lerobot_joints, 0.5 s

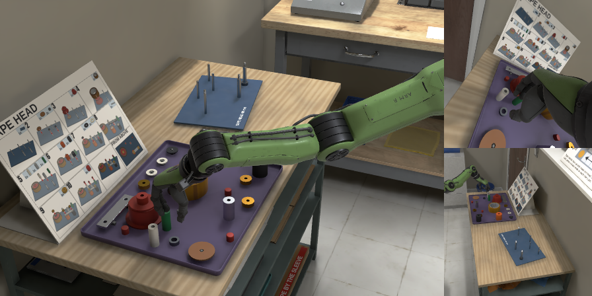R joints 41 45 55 -87 63, 510 -649 93, -1 0 -100, -2 -100 0, 33, tips 15 23 124, 24 71 126, 6 71 125, -10 40 66. Torso joints 687. Base. Camera 1249 80 918, -66 -52 -54, -61 79 -2
{"j1.pos": 40.9, "j2.pos": 45.2, "j3.pos": 54.6, "j4.pos": -87.0, "j5.pos": 62.9, "grip.pos": 35, "thumb_x.pos": 14.7, "thumb_y.pos": 22.7, "thumb_z.pos": 124.4, "index_x.pos": 24.2, "index_y.pos": 70.5, "index_z.pos": 125.8, "middle_x.pos": 6.3, "middle_y.pos": 71.3, "middle_z.pos": 124.9, "ring_x.pos": -10.1, "ring_y.pos": 40.1, "ring_z.pos": 65.9, "t1.pos": 687.5, "forward.pos": 0.0, "left.pos": 0.0, "turn_left.pos": 0.0}

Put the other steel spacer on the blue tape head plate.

{"j1.pos": 40.1, "j2.pos": 44.8, "j3.pos": 53.5, "j4.pos": -85.3, "j5.pos": 63.6, "grip.pos": 35, "thumb_x.pos": 14.8, "thumb_y.pos": 22.6, "thumb_z.pos": 124.5, "index_x.pos": 24.2, "index_y.pos": 70.5, "index_z.pos": 125.8, "middle_x.pos": 6.3, "middle_y.pos": 71.3, "middle_z.pos": 124.9, "ring_x.pos": -10.1, "ring_y.pos": 40.1, "ring_z.pos": 66.0, "t1.pos": 687.5, "forward.pos": 0.0, "left.pos": 0.0, "turn_left.pos": 0.0}
